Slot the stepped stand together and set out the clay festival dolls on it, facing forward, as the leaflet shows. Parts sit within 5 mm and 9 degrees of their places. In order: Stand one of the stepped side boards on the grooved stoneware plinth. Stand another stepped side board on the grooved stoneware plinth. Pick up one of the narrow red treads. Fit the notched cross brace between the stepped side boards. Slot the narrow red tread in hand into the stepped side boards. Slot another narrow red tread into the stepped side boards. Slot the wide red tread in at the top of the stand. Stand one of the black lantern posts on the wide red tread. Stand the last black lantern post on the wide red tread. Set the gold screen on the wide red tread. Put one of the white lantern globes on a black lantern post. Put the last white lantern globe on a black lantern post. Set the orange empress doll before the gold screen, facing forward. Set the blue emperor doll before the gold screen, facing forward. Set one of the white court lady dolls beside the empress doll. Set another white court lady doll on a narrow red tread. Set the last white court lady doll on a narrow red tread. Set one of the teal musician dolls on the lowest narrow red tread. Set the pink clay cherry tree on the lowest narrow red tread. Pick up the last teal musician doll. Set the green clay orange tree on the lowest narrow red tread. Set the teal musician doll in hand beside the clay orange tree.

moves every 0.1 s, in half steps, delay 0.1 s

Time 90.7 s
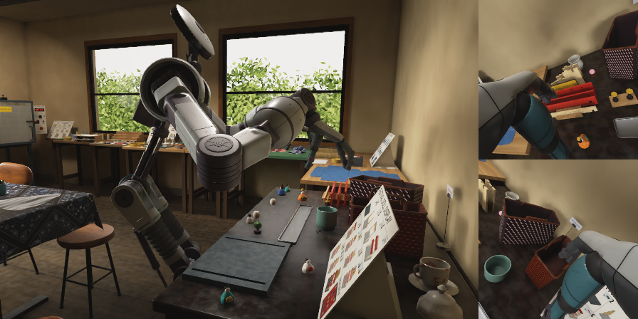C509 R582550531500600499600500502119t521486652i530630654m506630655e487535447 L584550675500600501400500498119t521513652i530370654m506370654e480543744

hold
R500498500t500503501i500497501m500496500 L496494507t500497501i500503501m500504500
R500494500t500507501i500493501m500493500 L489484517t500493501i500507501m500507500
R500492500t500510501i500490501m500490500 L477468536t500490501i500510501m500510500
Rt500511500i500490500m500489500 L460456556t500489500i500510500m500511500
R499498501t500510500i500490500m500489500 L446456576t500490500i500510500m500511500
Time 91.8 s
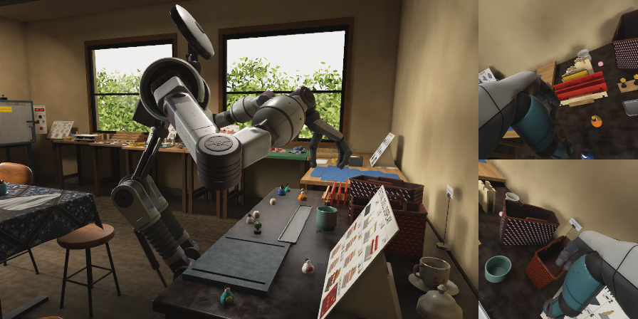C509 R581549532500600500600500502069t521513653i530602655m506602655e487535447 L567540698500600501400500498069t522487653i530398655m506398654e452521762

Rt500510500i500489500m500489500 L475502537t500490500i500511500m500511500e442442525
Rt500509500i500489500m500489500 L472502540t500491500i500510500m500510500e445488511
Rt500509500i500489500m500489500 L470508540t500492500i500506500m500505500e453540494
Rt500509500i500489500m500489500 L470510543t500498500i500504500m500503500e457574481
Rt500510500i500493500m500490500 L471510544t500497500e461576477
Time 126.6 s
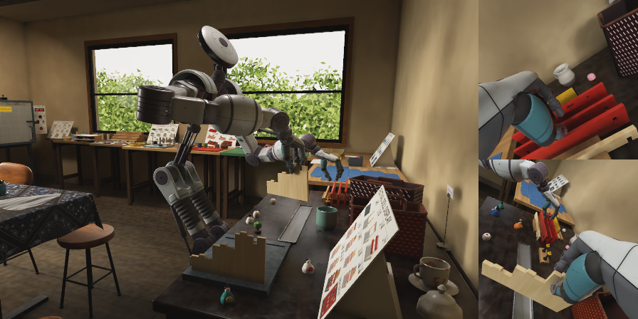C509 R555563568511599506572488568004t522544653i530568655m506569654e427497507 L633593679519598492409521535015t522460653i530424655m506424654e530577779

R429530409501476501500
R431532408501476501500
R435534406501474501500
R438536406501474501500
R443538403501474501500
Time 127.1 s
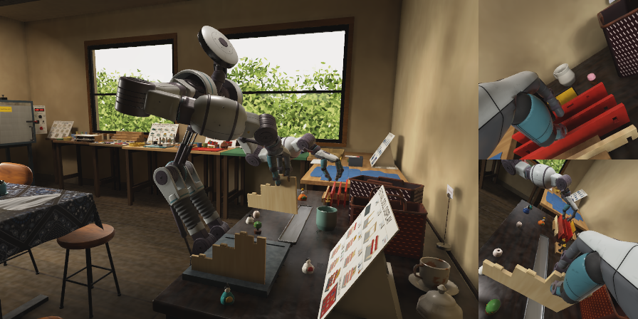C509 R538571545511599509555486583004t522544653i530568655m506569654e414491509 L633593679519598492409521535015t522460653i530424655m506424654e530577779

R447542402501476501500
R456546405501476501500
R465548410499478501500
R479540430499482501500e525510494
R488530452499488501500e521506495
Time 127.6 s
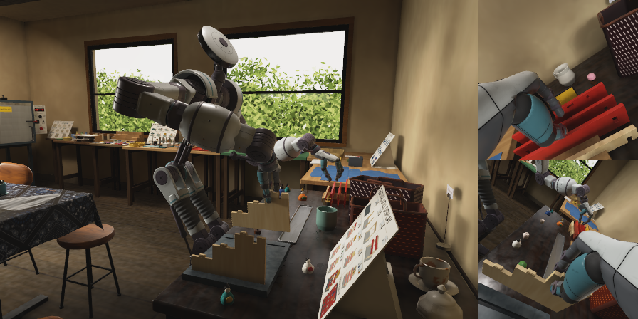C509 R527581523509599512537485592004t522544653i530568655m506569654e415493508 L633593679519598492409521535015t522460653i530424655m506424654e531577779

R495514476e514506497
R496508490
hold
hold
R496506493503500500500 L501516501501500499500
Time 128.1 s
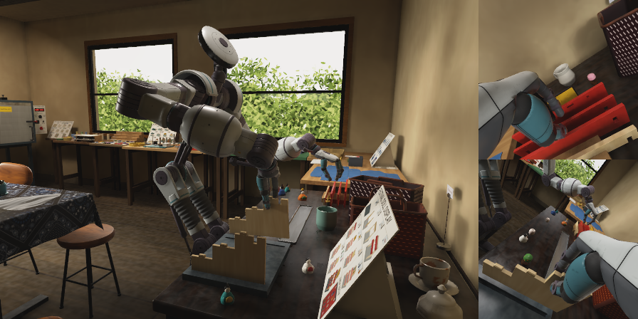C509 R527583519508599512535486593004t522544653i530568655m506569654e416494508 L633593679519598492409521535015t522460653i530424655m506424654e531577779

R491510486506500500500 L503532503
R488514480507500498500 L501542501
R490512482508500497500 L501540501500500497500
R493514487 L501542501
R497514494 L500538500
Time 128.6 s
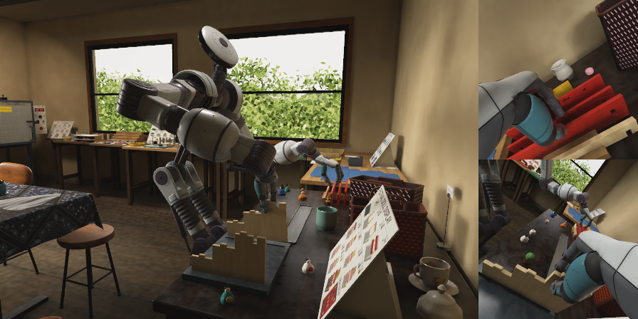C509 R525586516510598518535480592004t522544653i530568655m506569654e417495508 L634603679521598493409522535015t522460653i530424655m506424654e527580779

R500512500 L500532500
R500508500 L500528500t500499500i500501500m500501500
R497504497 L500516500t500496500i500505500m500504500
R497502494
R497500494 L499502501t500496500i500505500m500504500
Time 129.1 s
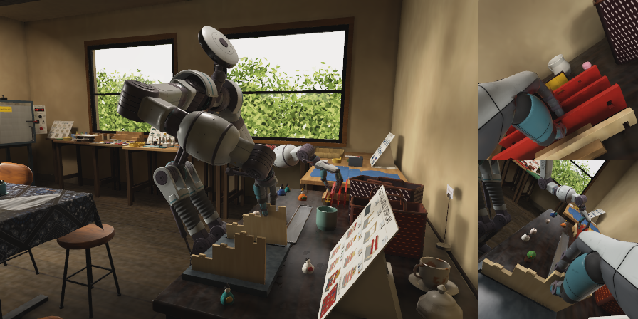C509 R524588515510598518535480592004t522544653i530568655m506569654e417496508 L634608679521598493409522535008t522457653i530428655m506428654e525581778

R499500496 Lt500496500i500505500m500504500
R500500500499500501500 Lt500499500i500505500m500504500
R502502507494500503500 Lt500502500i500500499m500504500
R503502514490500504500 Lt500494498i500504498m500500499
R500502517489500503500 Lt501487496i500507497m500501499
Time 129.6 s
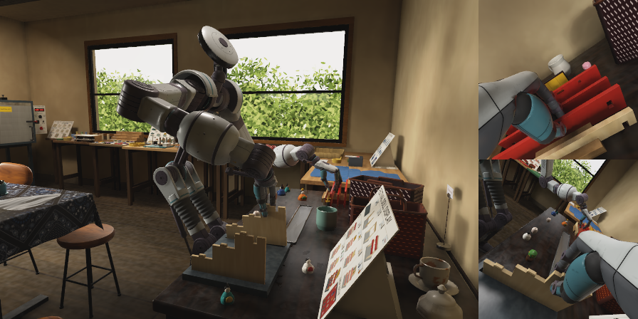C509 R524589516508599513535485592004t522544653i530568655m506569654e417495508 L634608680521598493409522535005t522456653i530431654m506430654e525581779

R500500511 Lt502482494i500510496m500502498
Li499511496m500504498
Lt501485495
hold
hold
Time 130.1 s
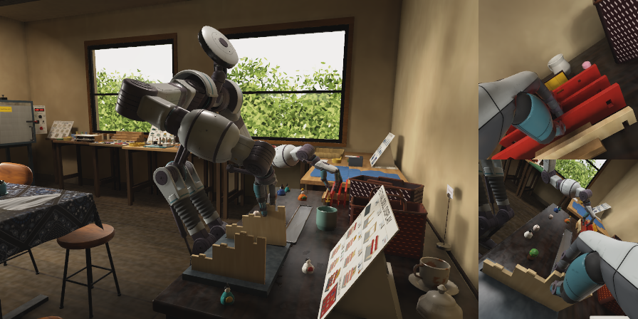C509 R524589517508599511535487593004t522544653i530568655m506569654e416495508 L634608680521598493409522535003t521455652i529431654m506430654e525581778

hold
R495502511494500503500
R492506520490500507500
R496508516493500507500
R504510504499500507500 L500500500
R510514496503500506500
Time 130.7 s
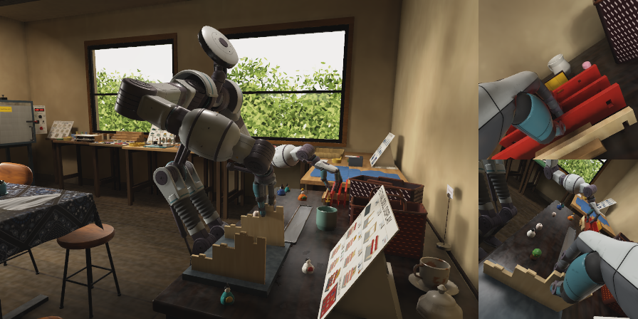C509 R523590520504600507535492593004t522544653i530568655m506569654e417495508 L634608680521598493409522535003t521455653i529431654m506430654e525581778

R510516496503498506500t501513496i500492497m500497499
R504510496501500504500t500504499i500497499m500499500
Rt500499500i500501500m500501500
hold
Rt500499500i500501500
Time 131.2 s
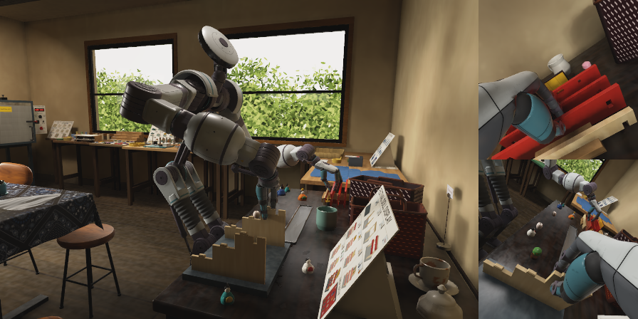C509 R525592519501600508536492593007t521542653i530569655m506570654e420497508 L634608680521598493409522535003t521455652i529431654m506430654e525581778

Ri500501500m500501500
Rt500497500i500503500m500503500
Rt500493500i500508500m500509500
Rt500494500m500507500
Rt500498500
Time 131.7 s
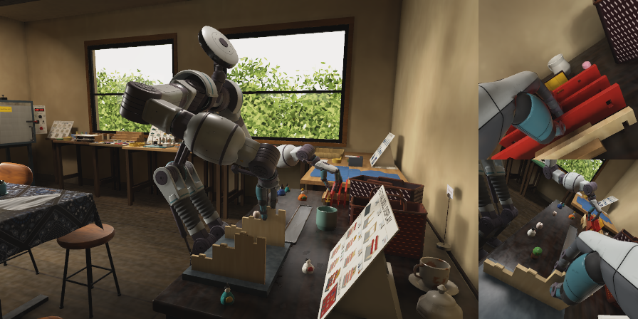C509 R525593519500600508536492593017t521538653i530575655m506576654e420497508 L634608680521598493409522535003t521455653i529431654m506430654e525581778

Rt500501500
hold
hold
hold
hold
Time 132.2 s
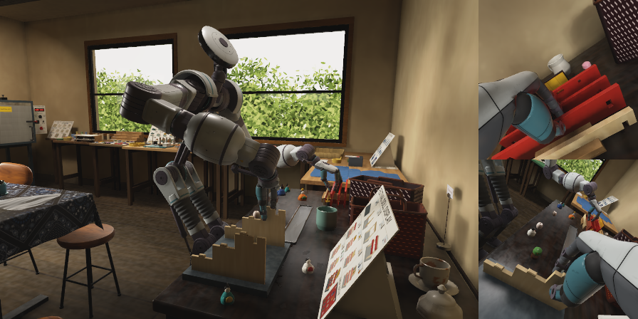C509 R525592519501600508536492593020t521537653i530578655m506578654e420497508 L634608680521598493409522535003t521455653i529431654m506430654e525581778

R501484499 L500488500
R501464499i500501500m500501500 L500474500
R503438500500502500500 L500462500
R507422510500506500500 L500454500
R522416532500514500500 L500432500
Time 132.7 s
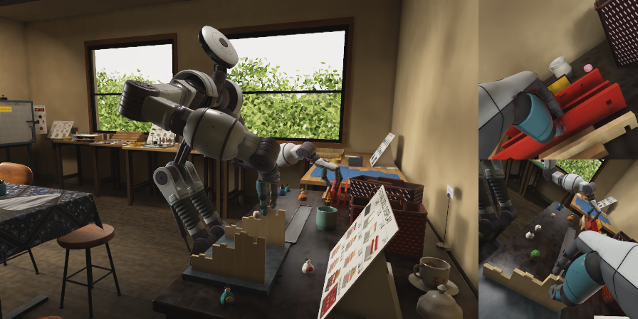C509 R525583519501600508537492593021t521537653i530579655m506579654e416494508 L634603679521598493409522535003t521455653i529432654m506430654e527580779

R536426557500520500500 L500410503
R548446577501524499500 L503396514501500501500
R554464588501526499500 L509396531501500504500
R558480595501526499500 L515402554503500506500e540446539
R561488598501524499500 L517414572502500507500e532440553
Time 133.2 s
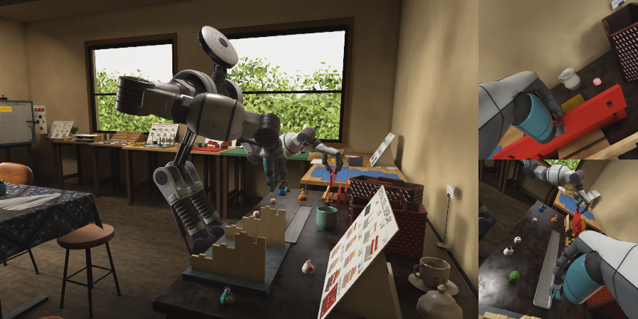C509 R536569536502600507554493584021t521537653i530579655m506579654e416492508 L635579684520598493409521535003t521455653i529432654m506430654e536571783

R561494598501524499500 L518422585502500507500
R560500599501524499500e538514492 L520430589503500508500
R560500597501526496500 L523428592503500508500
R561504595501526496500 L523432594502500507500
R561510598500524497500 L521438596502500507500
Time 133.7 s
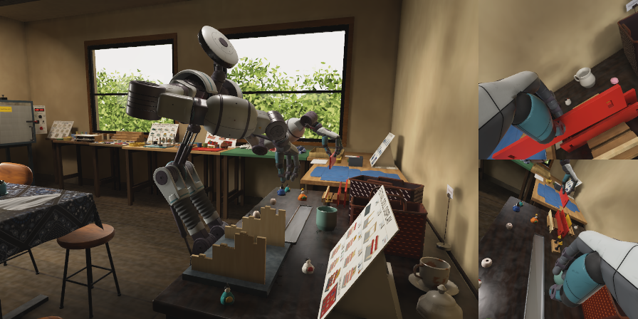C509 R553568564504600507573492568021t521537653i530579655m506579654e428497507 L640558708513599495408514536003t521455653i529432654m506430654e540556799

R561508598500524497500 L523440597503500506500
R561510598500524497500 L523442600504500507500
R560512597500526497500e585536504 L523448603503500508500
R560516597500526497500e594542510 L524452604502500507500
R561516598500524497500e598550517 L526458606502500507500
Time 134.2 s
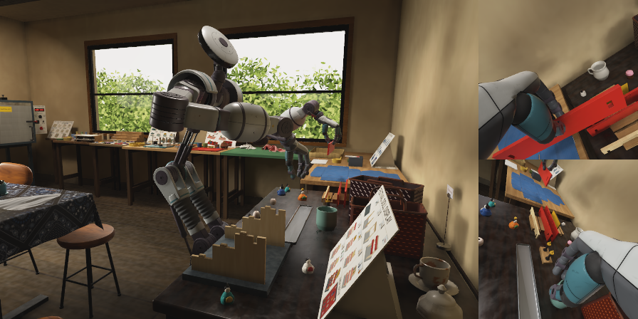C509 R567570586506600506585492552021t521537653i530579655m506579654e450506508 L644545732508600497407508536003t521455653i529432654m506430654e538541811

R561518598500524497500e604560525 L524468607503498506500
R561518595499524496500 L524478610503498506500
R560522597497526497500 L523500609503500506500e481480523
R560520597499526499500 L523514600503500506500
R561522598499524499500 L517526575503500506500
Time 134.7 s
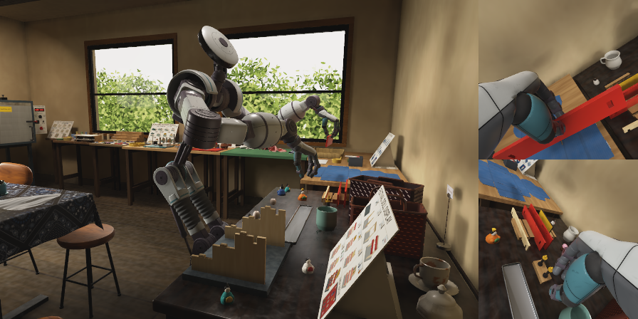C509 R582574611508600505594491532021t521537653i530579655m506579654e477523517 L650539760503600499407503536003t521455653i529432654m506430654e533534819

R560526597499524499500e610568570 L511522547
R561524595497526497500e609562577 L505512521
R560526594497526497500e603560586
R560528597497524497500e598558595 Lt503485495i500509497m500505498
R560530597499524499500e592554600
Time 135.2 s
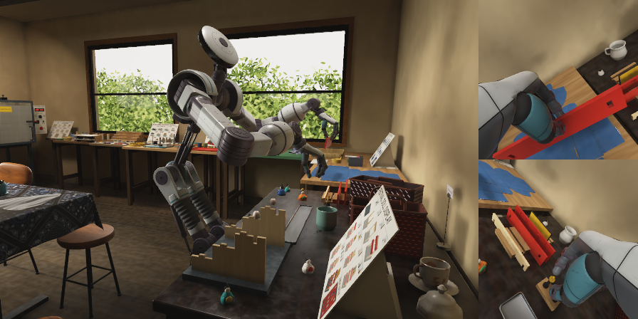C509 R599581638510600502599490508021t521537653i530579655m506579654e504538538 L652543768500600500407500536003t521455653i529432654m506430654e532534820

R560530597499526499500e588548605
R558532595497526497500e582544610
R557536597497524497500e575540615
R558536595497524497500e568534619
R557538594499524499500e563530622
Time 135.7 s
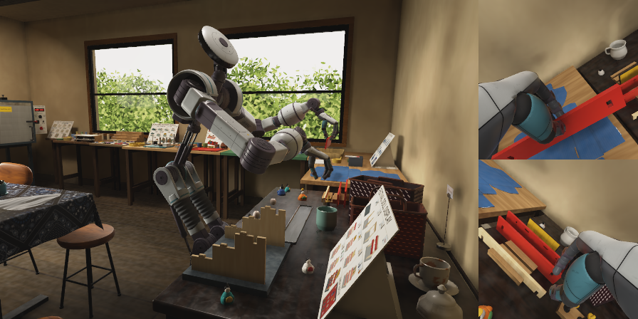C509 R612588660510599500599490488021t521537653i530579655m506579654e524549567 L652543768500600500407500536003t521455653i530432654m505431654e532534820

R555540592499526499500e556526624
R554544588499524499500e547522624
R549542581497522497500e537516617
R536536560497516497500e526512592
R522526541499510499500e515508559
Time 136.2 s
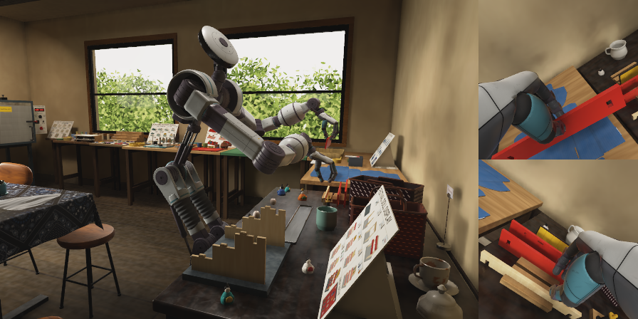C509 R626598683510599497594489468021t521537653i530579655m506579654e535554596 L652543769500600500407500536003t521455653i530432654m505431654e532533820

R512514517499506499500
hold
hold
R499500501
hold
